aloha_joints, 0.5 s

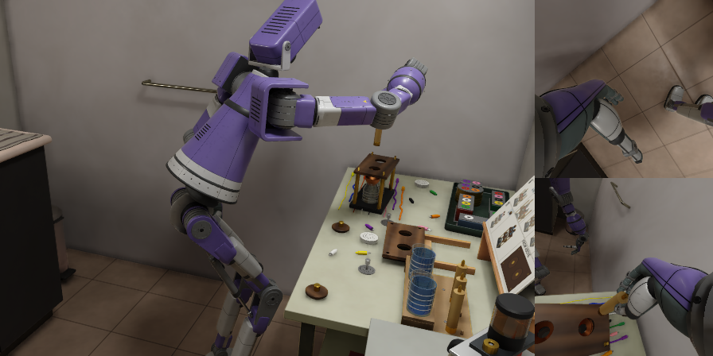R joints 115 16 -64 60 107 -92 -58, 563 -2 1065, 0 1 -100, -25 97 1, 17, tips 15 28 124, 24 61 125, 6 58 125, -10 42 56. L joints -4 24 13 63 43 -59 19, 17 366 485, -53 -60 -59, -30 -52 80, 96, tips 15 12 123, 21 -106 124, 4 -106 125, -13 -107 122. Torso joints 407. Base. Camera -553 -1482 1512, 38 85 -37, 92 -39 5
[-0.077, 0.412, 0.233, 1.101, 0.756, -1.028, 0.339, 1.00, 0.015, 0.012, 0.123, 0.021, -0.106, 0.124, 0.004, -0.106, 0.125, -0.013, -0.107, 0.122, 2.011, 0.282, -1.111, 1.041, 1.872, -1.604, -1.009, 0.17, 0.015, 0.028, 0.124, 0.024, 0.061, 0.125, 0.006, 0.058, 0.125, -0.010, 0.042, 0.056, 0.407, 0.000, 0.000, 0.000]

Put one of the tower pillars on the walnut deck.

[-0.077, 0.412, 0.234, 1.099, 0.758, -1.027, 0.337, 1.00, 0.015, 0.012, 0.123, 0.021, -0.106, 0.124, 0.004, -0.106, 0.125, -0.013, -0.107, 0.122, 2.001, 0.150, -1.123, 0.880, 1.841, -1.607, -1.131, 0.02, 0.016, 0.046, 0.119, 0.022, 0.051, 0.122, 0.005, 0.050, 0.122, -0.010, 0.041, 0.056, 0.407, 0.000, 0.000, 0.000]
